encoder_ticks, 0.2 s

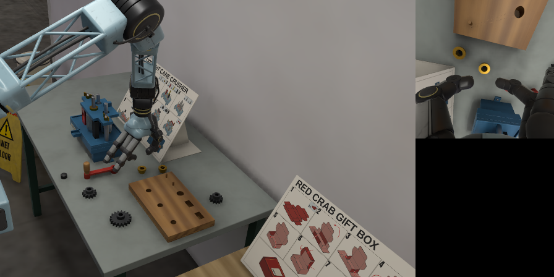R joints -3 61 34 96 -51 40 -125, 680 315 71, 0 0 -100, -99 -17 0, 42, tips 0 -34 158, 30 124 157, 0 32 160, -30 125 157. Torso joints 596. Base. Camera 86 -879 973, 51 69 -52, 83 -54 10
2015,2743,2436,3140,1473,2499,621,42,0,-34,158,30,124,157,0,32,160,-30,125,157,596,0,0,2048

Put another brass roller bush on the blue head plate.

2006,2770,2417,3132,1447,2474,615,42,0,-34,158,30,124,157,0,32,160,-30,125,157,596,0,0,2048
